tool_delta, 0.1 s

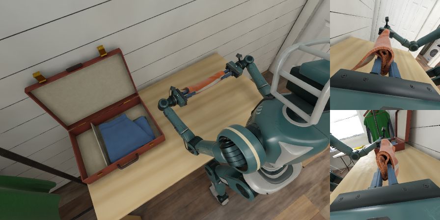R 296 851 787, -87 10 -48, -49 0 87, 14. L 94 852 673, 87 10 48, 49 -5 -87, 18. Base. Camera 1006, -8 84 54, 100 9 0

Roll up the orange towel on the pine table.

R495501500499499465495 L496498500500500534498 B500500500
